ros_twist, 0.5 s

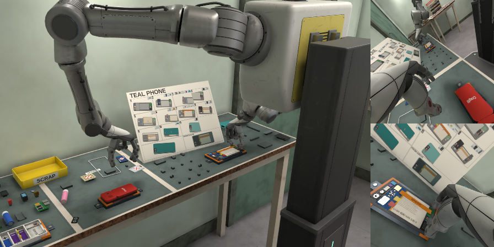R 406 -222 26, -16 1 -99, 99 -4 -16, 14, tips 16 30 122, 18 72 124, 7 47 80, -11 43 72. L 476 310 97, 0 0 -100, 3 100 0, 63, tips 12 -11 134, 25 -91 135, 6 -90 135, -11 -43 72. Base. Camera -518 901 697, 69 -62 -37, -66 -75 2

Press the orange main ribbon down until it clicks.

right_twist: {linear: {x: -0.013, y: 0.094, z: 0.014}, angular: {x: 0.00, y: 0.00, z: 0.00}}
right_gripper: {position: 0.014}
right_thumb: {thumb_x: 0.000, thumb_y: 0.000, thumb_z: 0.000}
right_index: {index_x: 0.000, index_y: 0.000, index_z: 0.000}
right_middle: {middle_x: 0.000, middle_y: 0.000, middle_z: 0.000}
right_ring: {ring_x: 0.000, ring_y: 0.000, ring_z: 0.000}
left_twist: {linear: {x: 0.000, y: 0.000, z: 0.000}, angular: {x: 0.00, y: 0.00, z: 0.00}}
left_gripper: {position: 0.064}
left_thumb: {thumb_x: 0.000, thumb_y: 0.000, thumb_z: 0.000}
left_index: {index_x: 0.000, index_y: 0.000, index_z: 0.000}
left_middle: {middle_x: 0.000, middle_y: 0.000, middle_z: 0.000}
left_ring: {ring_x: 0.000, ring_y: 0.000, ring_z: 0.000}
cmd_vel: {linear: {x: 0.000, y: 0.000}, angular: {z: 0.000}}
